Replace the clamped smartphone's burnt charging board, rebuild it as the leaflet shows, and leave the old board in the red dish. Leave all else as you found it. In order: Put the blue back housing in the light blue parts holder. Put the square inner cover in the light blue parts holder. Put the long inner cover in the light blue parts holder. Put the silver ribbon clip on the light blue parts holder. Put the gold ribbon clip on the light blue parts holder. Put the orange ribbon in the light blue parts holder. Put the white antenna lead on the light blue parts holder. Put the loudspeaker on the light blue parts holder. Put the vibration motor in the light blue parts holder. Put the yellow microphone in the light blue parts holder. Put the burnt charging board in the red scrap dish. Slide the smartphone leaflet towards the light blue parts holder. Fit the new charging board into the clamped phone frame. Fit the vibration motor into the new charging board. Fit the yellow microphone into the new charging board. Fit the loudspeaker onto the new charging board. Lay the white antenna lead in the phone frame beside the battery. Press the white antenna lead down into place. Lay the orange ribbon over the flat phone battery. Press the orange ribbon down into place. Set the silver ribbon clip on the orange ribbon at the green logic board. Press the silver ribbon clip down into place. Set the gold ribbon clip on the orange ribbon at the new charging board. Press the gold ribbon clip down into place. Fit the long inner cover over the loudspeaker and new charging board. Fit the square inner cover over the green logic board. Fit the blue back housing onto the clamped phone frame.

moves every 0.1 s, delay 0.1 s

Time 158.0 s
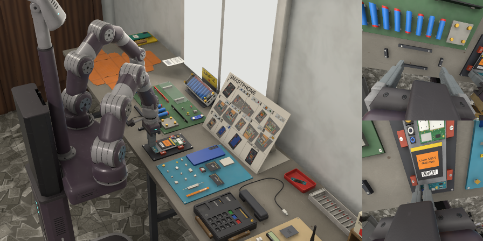C535 R473835678500600500547500412008e460722639 L456809739500600500546500411094e424705699

R500499499
R500498499
R500497499
hold
hold
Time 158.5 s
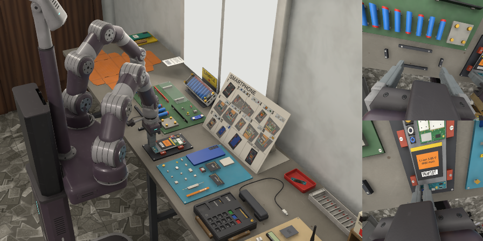C535 R473835678500600500547500412008e460722638 L456809740500600500546500411094e424705698

R500497499500500500510
R500497499500500500507
hold
hold
R499498499
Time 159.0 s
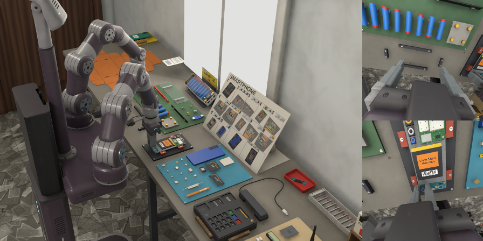C535 R474834678500600500547500412015e460722638 L456809739500600500546500411094e424705698

R499495499
R500494499
hold
hold
